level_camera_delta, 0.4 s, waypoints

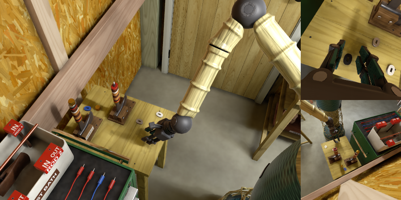R -1 1159 595, -56 81 17, 29 0 96, 40. Camera 1215, 0 82 57, 100 0 0

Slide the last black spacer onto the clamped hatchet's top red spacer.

R499524501500501500500
